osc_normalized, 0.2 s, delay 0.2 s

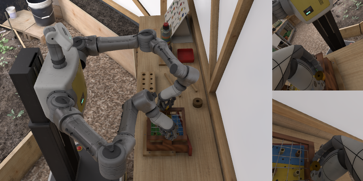R 562 -237 136, 0 0 -100, 86 -50 0, 20, tips 16 32 134, 26 69 136, 7 68 135, -11 47 60. L 568 -50 137, 0 0 -100, 97 25 0, 21, tips 15 -31 134, 26 -68 136, 7 -69 136, -11 -46 60. Base. Camera 517 -1117 1268, -7 73 -69, 100 3 -7

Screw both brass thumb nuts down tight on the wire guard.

[0.000, 0.002, 0.001, 0.001, 0.000, 0.519, 0.55, -0.003, -0.017, 0.002, 0.000, 0.006, 0.001, 0.000, 0.000, 0.000, 0.000, 0.000, 0.000, 0.006, 0.006, -0.004, 0.000, -0.014, 0.521, 0.53, -0.003, 0.010, -0.004, -0.001, -0.013, 0.001, 0.000, -0.008, 0.002, 0.000, 0.000, 0.000, 0.000, 0.000, 0.000]
